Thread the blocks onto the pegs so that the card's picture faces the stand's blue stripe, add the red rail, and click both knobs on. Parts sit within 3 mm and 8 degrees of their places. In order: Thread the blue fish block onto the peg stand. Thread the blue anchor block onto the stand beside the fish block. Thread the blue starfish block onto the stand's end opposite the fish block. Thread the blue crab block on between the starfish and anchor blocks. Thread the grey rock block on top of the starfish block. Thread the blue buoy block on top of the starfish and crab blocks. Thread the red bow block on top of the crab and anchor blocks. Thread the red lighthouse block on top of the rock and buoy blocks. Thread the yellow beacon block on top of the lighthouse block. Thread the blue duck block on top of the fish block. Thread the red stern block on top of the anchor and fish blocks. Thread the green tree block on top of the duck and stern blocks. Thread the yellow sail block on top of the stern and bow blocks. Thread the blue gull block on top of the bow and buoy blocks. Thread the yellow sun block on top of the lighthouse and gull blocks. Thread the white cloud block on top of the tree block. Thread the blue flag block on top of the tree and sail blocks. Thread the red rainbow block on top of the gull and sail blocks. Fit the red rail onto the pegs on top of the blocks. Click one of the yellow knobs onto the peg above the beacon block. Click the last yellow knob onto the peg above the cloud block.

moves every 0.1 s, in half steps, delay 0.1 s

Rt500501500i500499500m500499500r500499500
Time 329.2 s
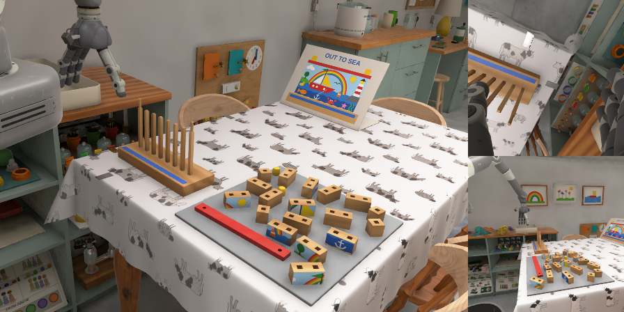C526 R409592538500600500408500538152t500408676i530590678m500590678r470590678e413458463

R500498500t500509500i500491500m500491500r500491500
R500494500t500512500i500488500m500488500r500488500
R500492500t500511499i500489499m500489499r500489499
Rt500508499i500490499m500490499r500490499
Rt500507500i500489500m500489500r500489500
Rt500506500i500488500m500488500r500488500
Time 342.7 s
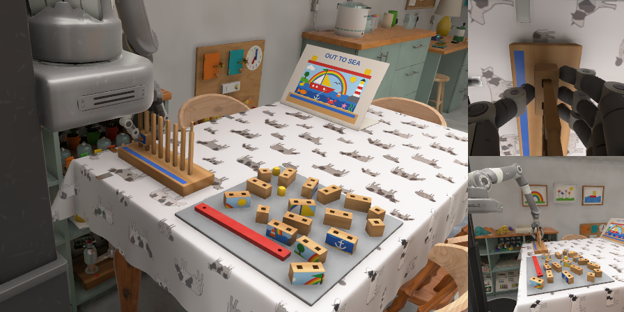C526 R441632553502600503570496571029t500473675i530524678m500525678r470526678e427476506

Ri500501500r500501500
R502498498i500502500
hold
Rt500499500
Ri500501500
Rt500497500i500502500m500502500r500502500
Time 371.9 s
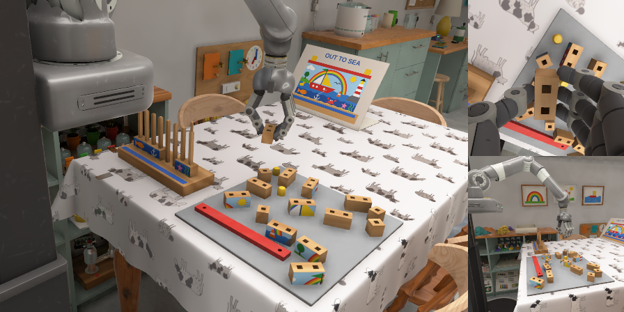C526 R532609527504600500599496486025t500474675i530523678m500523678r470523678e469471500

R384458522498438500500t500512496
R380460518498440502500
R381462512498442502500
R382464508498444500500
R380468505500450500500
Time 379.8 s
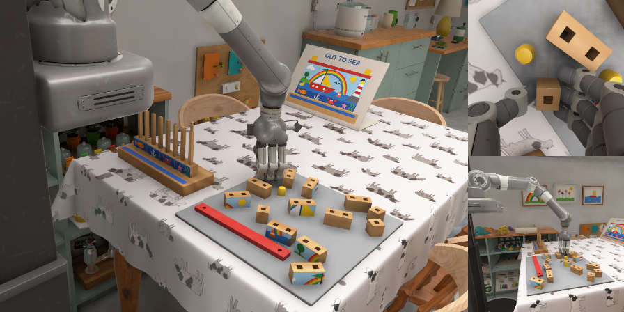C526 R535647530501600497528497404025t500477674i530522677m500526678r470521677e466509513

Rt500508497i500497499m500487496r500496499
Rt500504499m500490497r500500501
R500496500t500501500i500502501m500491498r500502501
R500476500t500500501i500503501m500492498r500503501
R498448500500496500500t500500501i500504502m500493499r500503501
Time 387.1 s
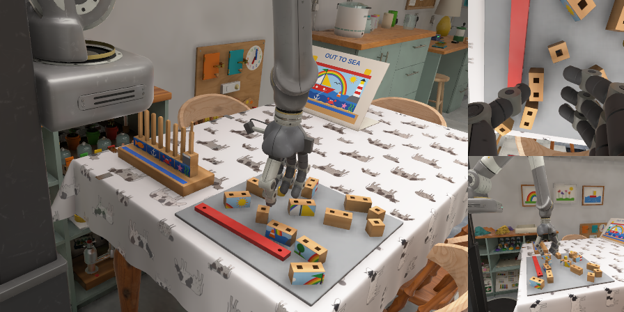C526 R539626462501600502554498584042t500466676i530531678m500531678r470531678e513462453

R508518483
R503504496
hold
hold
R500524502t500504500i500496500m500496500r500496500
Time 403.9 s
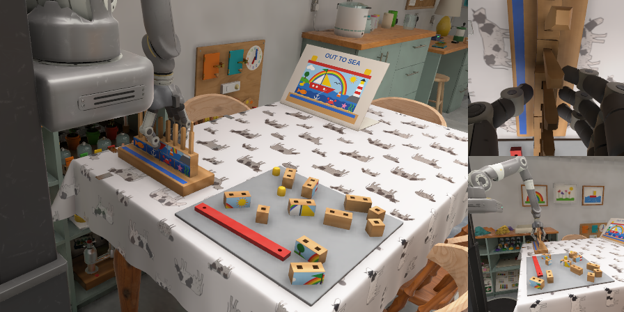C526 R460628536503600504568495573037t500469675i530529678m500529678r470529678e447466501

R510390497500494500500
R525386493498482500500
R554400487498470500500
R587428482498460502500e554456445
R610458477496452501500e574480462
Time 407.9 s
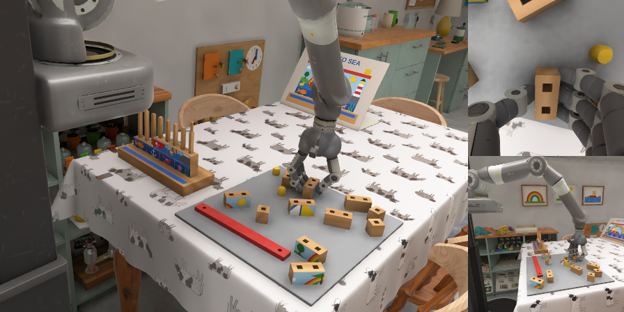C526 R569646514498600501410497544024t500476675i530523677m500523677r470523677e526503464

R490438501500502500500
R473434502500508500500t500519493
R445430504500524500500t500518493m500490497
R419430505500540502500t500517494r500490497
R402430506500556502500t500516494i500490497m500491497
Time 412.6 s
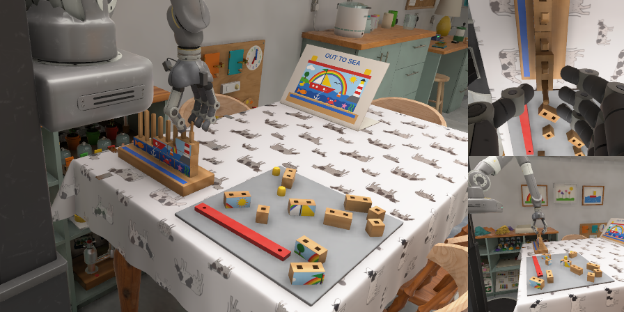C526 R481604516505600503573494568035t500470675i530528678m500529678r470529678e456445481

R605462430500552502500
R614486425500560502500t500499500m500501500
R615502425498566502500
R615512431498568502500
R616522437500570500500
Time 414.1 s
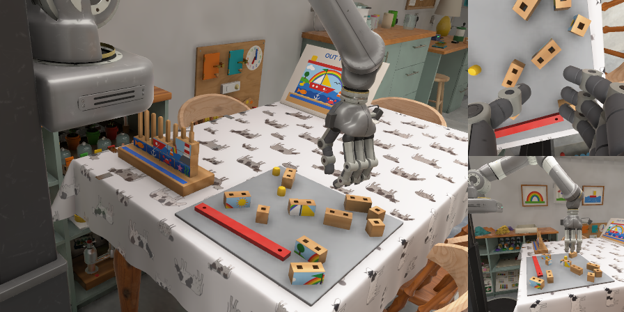C526 R577616473500600497543497410041t500467675i530531678m500531678r470532678e507478479

R603554486503534496500
R576546488503520496500
R547536495501508496500
R522520499
hold
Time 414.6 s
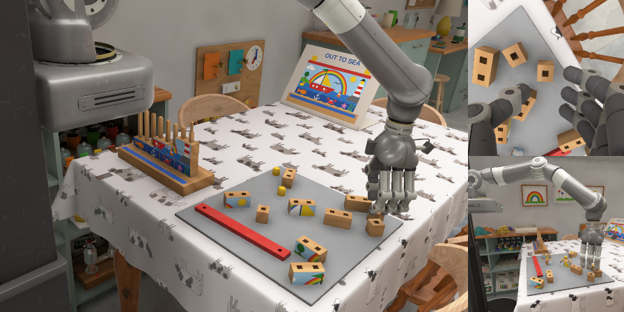C526 R601630469499600497516497401041t500467675i530531678m500531678r470532678e521504473

hold
hold
R500524502
R500550502t500504500i500497500m500498500r500498500
R500560500t500501500i500498500
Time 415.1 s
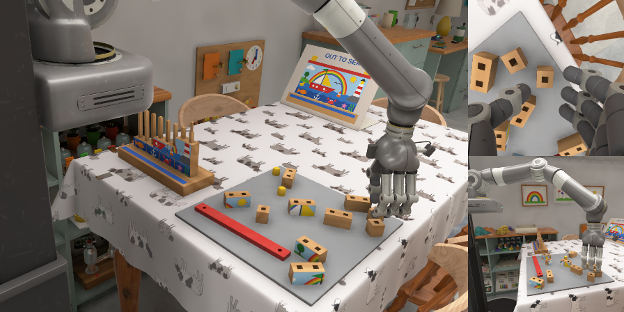C526 R602633469501600497517497401041t500467675i530531678m500531678r470532678e521506473

R500554500t500506498i500496499m500497499r500497499
R498544500t500499500i500499500m500501500r500501500
R500532500t500502500i500496500m500497500r500497500
R500518500t500502502i500496501m500497501r500497501
Rt500503501i500496500
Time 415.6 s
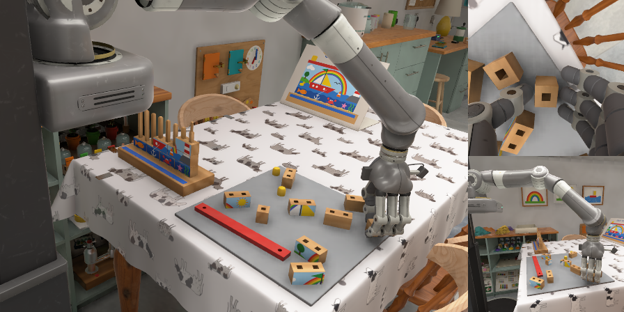C526 R602646469500600497517497401036t500470675i530528678m500529678r470530678e523517471

R500500500t500504500i500496500m500496500r500496500
Ri500498500m500498500r500498500
Rt500510497i500494499m500494499r500494499
Rt500502500i500499500m500499500r500499500
R500494500t500508498i500496499m500495499r500496499
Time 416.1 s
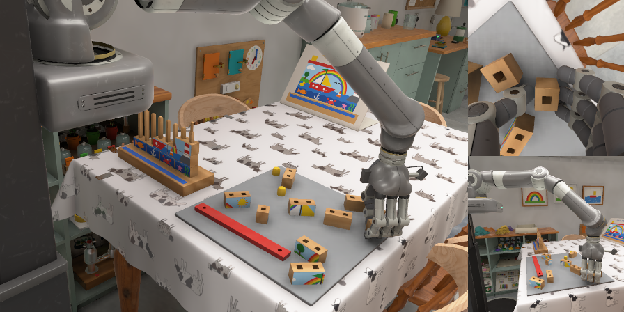C526 R602647469501600497517497401027t500474675i530522678m500525678r470524678e523517471

R500474500t500512496i500495498m500491497r500495498
R498454502t500510496m500492497
R487444504t500508498i500497499m500492498r500497499
R472442510500496502500t500504499i500500501m500492498r500500501e474440525
R446442523500482502500t500502500i500501501r500501501e465428533
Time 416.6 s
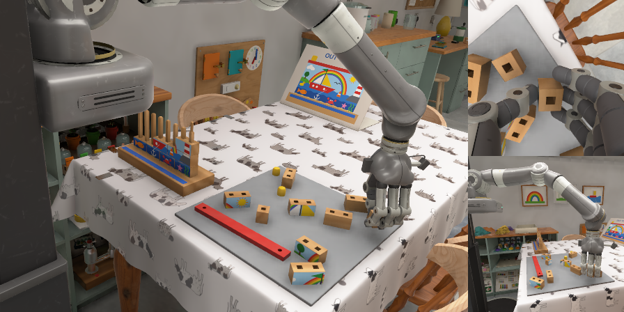C526 R601639469501600497517497401025t500479674i530517676m500527678r470519676e521509473

R419446533500468500500t500501500i500502501m500493498r500502501
R397448540500456500500t500500501i500502501m500494499r500502501
R387448545498444502500t500499500r500502501
R384452546498436502500i500502500m500495499r500502500
R384456546498430502500i500502500m500496499r500502500
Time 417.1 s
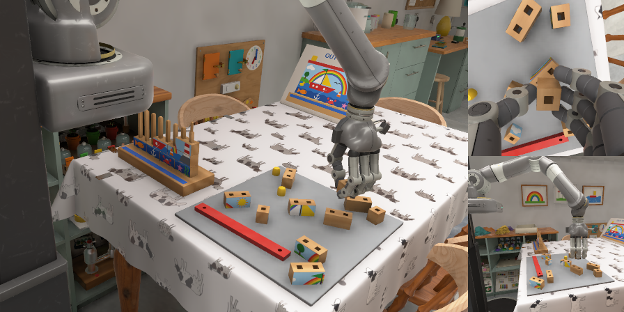C526 R578623478503600498549497413026t500476676i530519678m500526679r470521678e507483481

R382456546498426502500t500501500
R382458546498422502500t500501500m500497499
R382460546498420502500m500496499
R384462546498420502500t500502499
R382462546498422502500
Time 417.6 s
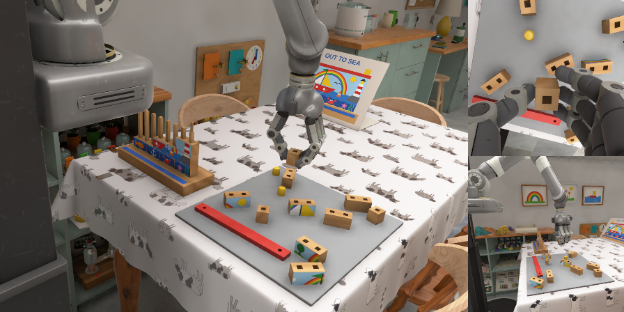C526 R545611491504600499594496467027t500474676i530520678m500525678r470522678e490459479

R382464546500422502500m500497499
R382466546500426502500t500503499
R382466546498430502500t500504499i500499500m500496499r500499500
R382468548498436502500
R382470548500442502500t500504499m500495499
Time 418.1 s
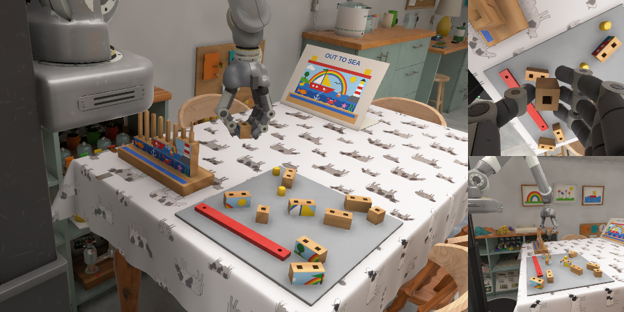C526 R512601504504600502592495540027t500475676i530520678m500525678r470522678e472445475

R391476543500452502500
R402482537500464502500t500503499m500496499
R427494528500480502500t500502500
R451502519500492502500t500501500i500501500m500497499r500501500
R476504511
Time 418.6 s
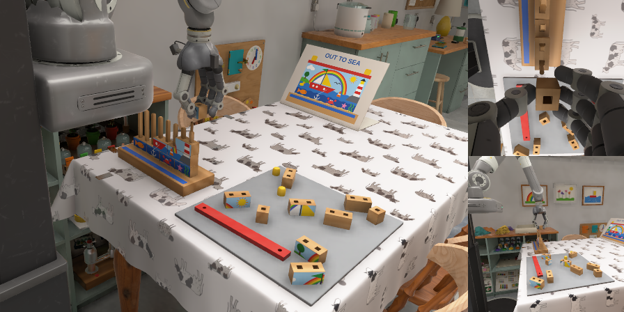C526 R484595515503600503569496573026t500475676i530520678m500525678r470522678e457439474

hold
hold
hold
R500516498500500500500
R500534498
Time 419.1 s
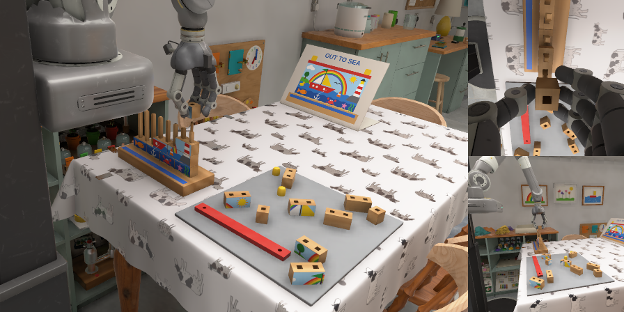C526 R481596516502600503568496573027t500475676i530520678m500525678r470523678e455439474

R502542498
R502540498
R500532500
R500526500
R500528500
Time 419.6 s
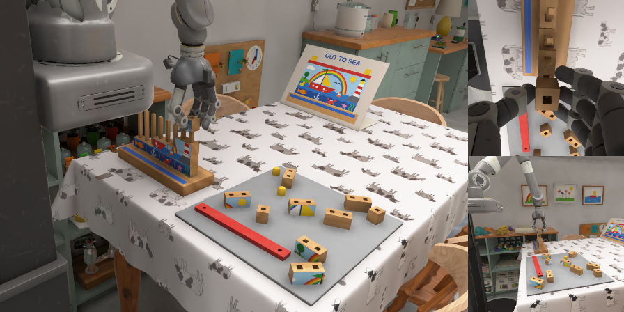C526 R481606516503600502568497573027t500475676i530520678m500525678r470523678e459446482

R500534498
R500532498
R500524500
R500512500
R500504498
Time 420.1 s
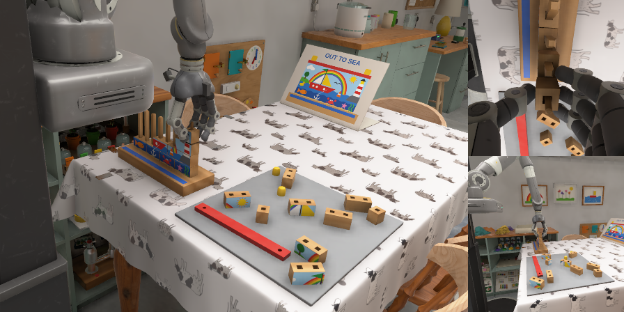C526 R481614516503600502568496573027t500475676i530520678m500525678r470523678e462451487

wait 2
Rm500498499
Rt500501500m500499500
Rt500499500i500501500m500501500r500501500
Rt500497500i500503500m500502500r500503500
Rt500497500i500503500m500503500
hold
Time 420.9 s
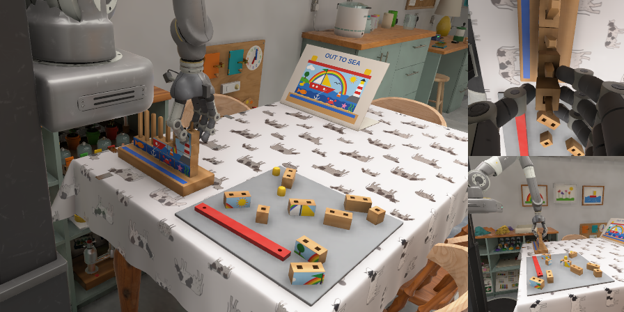C526 R481615515503600503568496573030t500473676i530522678m500527678r470524678e463452487

Ri500503500m500500499
Rt500499500i500503500m500499500r500501500
R502494500t500496500i500506500m500502500r500504500
R500474500t500495500i500507500m500504500r500506500
R500456498
R509452495
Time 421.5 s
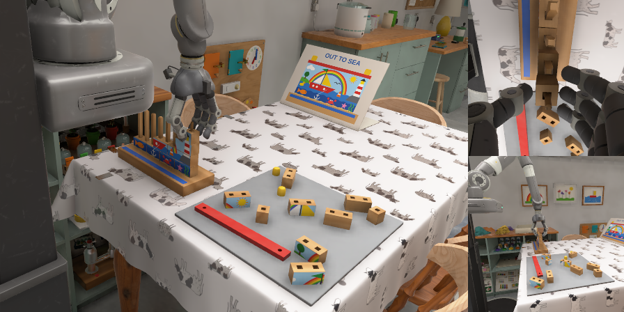C526 R481611516503600503568496573038t500468676i530530678m500530678r470530678e462450485

R522458489
R550476473498508500500
R579492457498520500500
R600504447500532500500
R613510443500542500500
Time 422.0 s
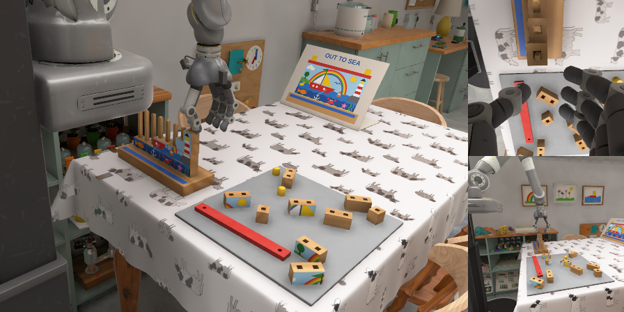C526 R495604508503600502575496566041t500467676i530532678m500531678r470531678e465444477

R619514442500548500500
R621518444500552500500
R620520448500558500500
R622522454500560500500
R623524459500562500500
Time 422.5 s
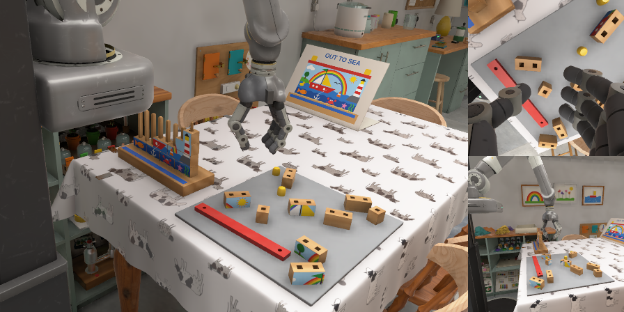C526 R528608493503600500598497520041t500467676i530532678m500531678r470531678e484450473

R624526463500564500500
R626528469500562498500
R627528475500562498500
R628528482500560498500
R629530486500556498500
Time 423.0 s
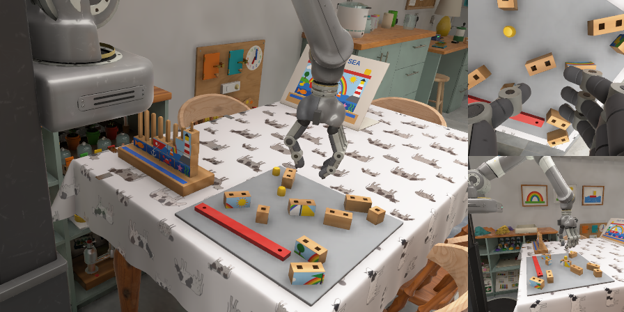C526 R564616484502600498592498460041t500467676i530532678m500531678r470531678e501466476

R627534489500552498500
R626534491500546498500
R612532495503536496500
R597532497503528496500
R579530499501520496500
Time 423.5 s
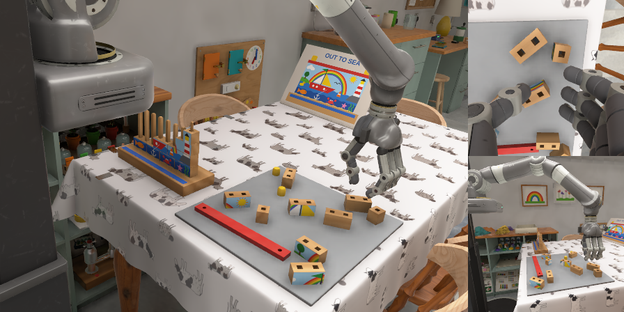C526 R597625482500600498566498425041t500467676i530532678m500531678r470531678e517494476

R559530500501510496500
R534522501
hold
hold
R500498502
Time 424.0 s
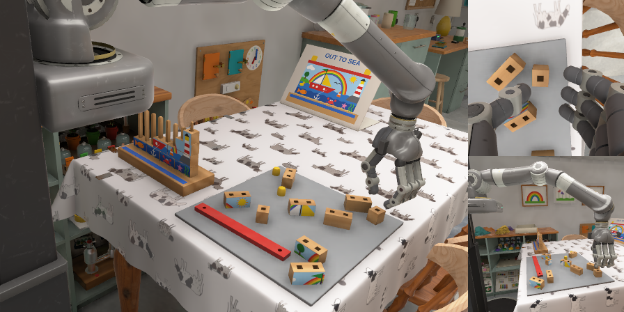C526 R608631482501600498560497420041t500467676i530532678m500531678r470531678e523511471

hold
R500506500t500501499r500501500
R500524500t500505499i500499500m500498500r500499500
R498540500t500501500i500498500r500498500
R500542500t500505499m500497500
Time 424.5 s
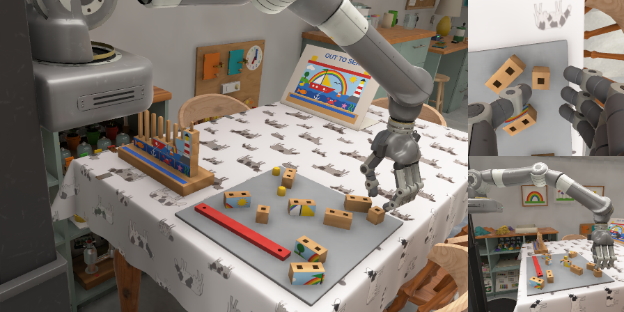C526 R608634482502600498560497420038t500469676i530531678m500531678r470531678e523512471

R500534500t500499500i500501500m500500501r500501500
R498524500i500499500m500500501r500499500
R500518502m500501500
R500518500m500500499
R500520498
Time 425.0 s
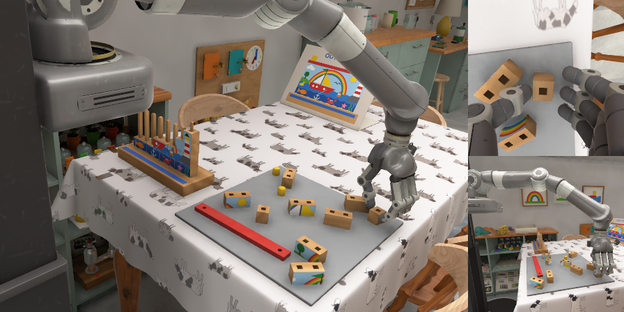C526 R608642482502600498560497420038t500469675i530530678m500530679r470530678e524520469

R500518500
R500516500t500504500i500496500m500495500r500496500
R500510500m500496500
R500504500i500496500m500496500r500496500
Rt500504500i500496500m500496500r500496500
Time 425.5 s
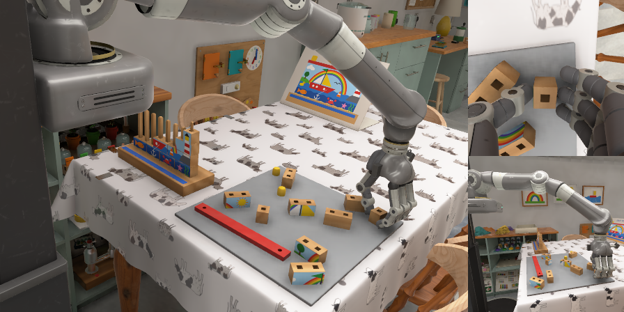C526 R608646482502600498560497420031t500471675i530526678m500526678r470526678e525524468

Ri500499500m500498500r500499500
Rt500511497i500495499m500494499r500495499
Rt500520492i500491497m500489496r500491497
R500494500t500520492i500490497m500488496r500490497
R500474500t500515494m500485495
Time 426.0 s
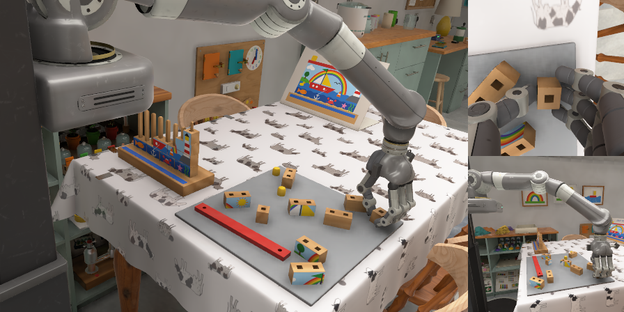C526 R608646482502600498560497420024t500479674i530519676m500527678r470518676e525524468

R498454502t500509498i500498500m500486497r500498500
R489446505t500504499i500501501m500486497r500501501
R474448511500498502500t500502500i500503501m500488497r500503501
R446454525500494502500t500500501i500504502m500489498r500504502e466428542
R418458537500488500500t500499501i500505502m500491498r500505502
